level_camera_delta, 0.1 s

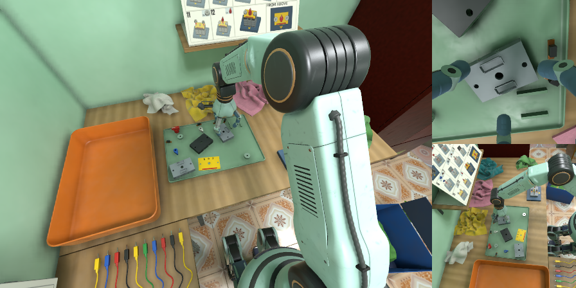R 33 576 493, 1 100 -2, 45 1 89, 80, tips 0 -48 147, 42 24 147, -42 24 147. Base. Camera 633, 0 83 56, 100 0 0

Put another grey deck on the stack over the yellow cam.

R494501503501504501501t500500500i500500500m500500500 B500500500
